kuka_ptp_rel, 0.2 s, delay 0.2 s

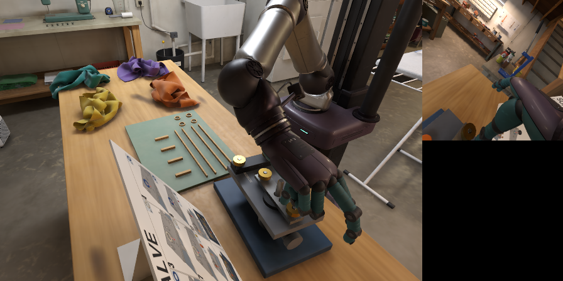R joints -12 45 32 60 33 60 -81, 527 437 163, -5 30 -95, -17 94 31, 96, tips 15 -12 123, 24 105 124, 6 106 125, -10 40 66, -22 39 60. Torso joints 544. Base. Camera 793 585 492, -38 -71 -59, -89 46 1

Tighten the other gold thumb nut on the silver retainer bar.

PTP_REL {A1 0.08, A2 -0.04, A3 0.02, A4 0.07, A5 0.02, A6 0.02, A7 -0.05}
